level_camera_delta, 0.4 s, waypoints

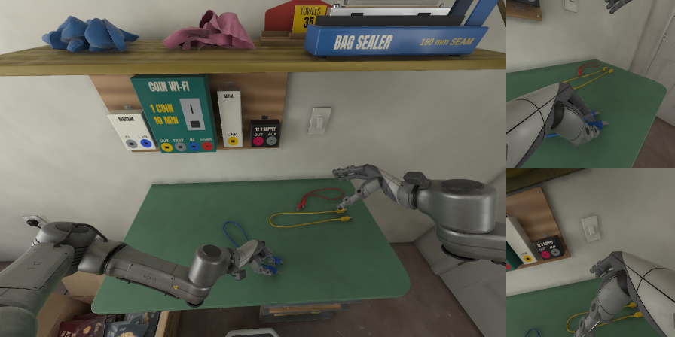R 248 388 347, -71 67 21, 28 0 96, 104, tips 9 -10 133, 25 112 135, 6 113 135, -11 113 131. L 57 637 218, 58 77 -26, -41 0 -91, 1, tips 16 -38 134, 17 -61 136, 7 -49 68, -11 -47 60. Base. Head -3 42. Camera 671, 0 67 74, 100 0 0

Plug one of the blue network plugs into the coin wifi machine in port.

R499500499500500500500r500500500 L500490500500501499499t501484495i503516494m500500500r500500500 B500500500
